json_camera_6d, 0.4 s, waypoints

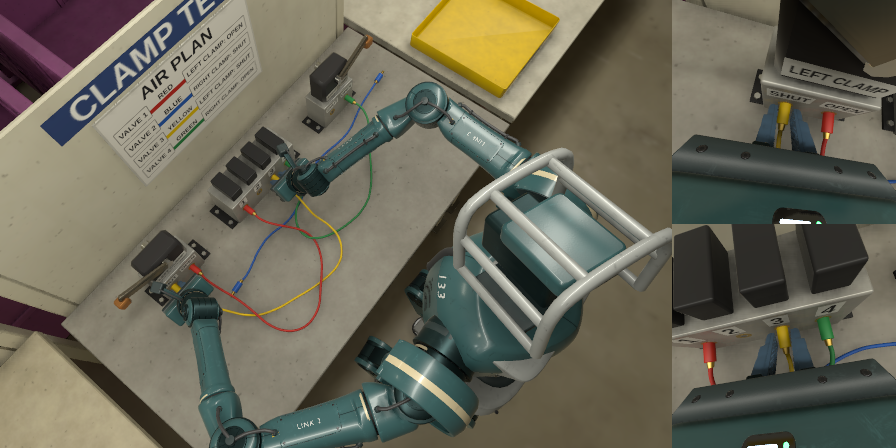R -153 -119 1280, -49 -9 87, 61 -74 28, 20. L -387 163 1176, -51 -10 85, 61 -74 28, 19. Base. Camera 1213, -1 -35 -94
{"right": {"position": [-0.153, -0.119, 1.280], "rotation": [-0.617, -0.667, -0.417, 0.614, -0.740, 0.276], "gripper": 0.020}, "left": {"position": [-0.387, 0.163, 1.176], "rotation": [-0.602, -0.664, -0.443, 0.612, -0.740, 0.277], "gripper": 0.019}, "base": [0.000, 0.000, 0.000]}

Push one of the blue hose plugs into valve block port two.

{"right": {"position": [-0.152, -0.118, 1.279], "rotation": [-0.617, -0.667, -0.418, 0.614, -0.740, 0.276], "gripper": 0.035}, "left": {"position": [-0.386, 0.164, 1.175], "rotation": [-0.602, -0.664, -0.443, 0.613, -0.740, 0.277], "gripper": 0.035}, "base": [0.000, 0.000, 0.000]}
